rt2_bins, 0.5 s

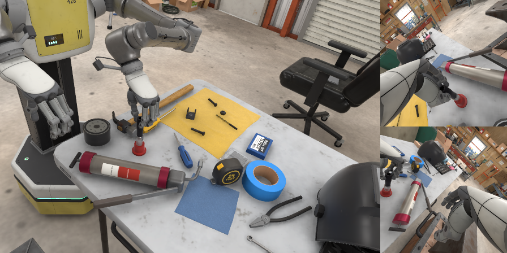R 580 -311 981, 5 -3 -100, 98 21 4, 70, tips 12 8 134, 25 94 136, 7 94 135, -11 95 132. L 611 -61 873, 0 -1 -100, -100 4 0, 16, tips 16 -33 134, 25 -65 136, 7 -66 136, -11 -59 131. Camera 1086 -519 1405, -42 66 -63, 76 63 15

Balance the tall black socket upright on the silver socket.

0 128 128 128 128 128 128 84 128 128 128 128 128 128 128 128 128 128 128 128 129 128 137 128 128 130 185 127 134 128 128 121 128 128 121 128 128 120 128
